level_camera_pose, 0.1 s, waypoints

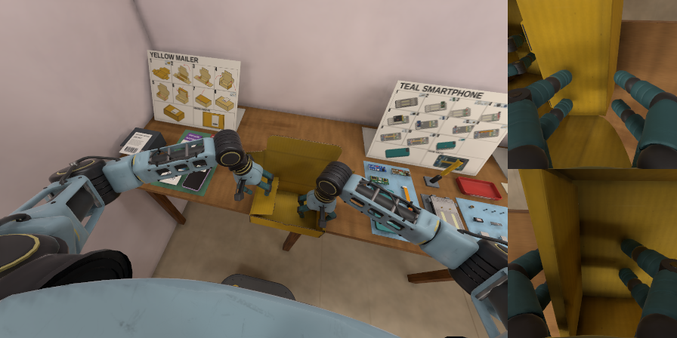R 210 614 242, 4 100 -1, -98 4 20, 59, tips 18 -38 131, 19 37 131, -19 39 131, -19 -37 131. L 19 538 299, 35 93 4, -91 33 25, 43, tips 18 30 132, 19 -29 131, -19 -31 131, -19 31 131. Base. Head 12 55. Camera 629, 0 82 57, 100 0 0
R552653311504600499402504520059t500500500i500500500m500500500r500500500 L505635325535593504409533525043t500500500i500500500m500500500r500500500 B500500500 E500500

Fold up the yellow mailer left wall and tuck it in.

R553656310507600500402507521072i500513501m500498500r500499500 L507640326514594533403506524046i500496501r500499500 E498500
